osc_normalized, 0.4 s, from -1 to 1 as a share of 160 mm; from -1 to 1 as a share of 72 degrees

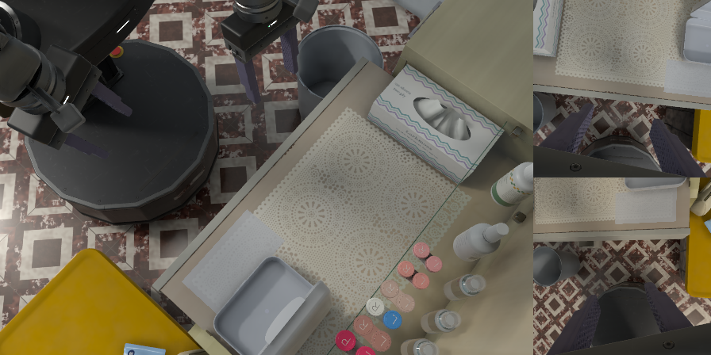R 429 -138 317, 12 23 -97, 23 -95 -19, 59. L 529 105 253, 24 -8 -97, -11 -99 5, 73. Camera 796 -217 961, -22 25 -94, 76 65 0

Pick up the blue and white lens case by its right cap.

[-0.023, 0.179, -0.156, 0.199, -0.142, 0.194, 0.24, 0.615, -0.226, -0.135, -0.067, -0.238, -0.093, 0.25]
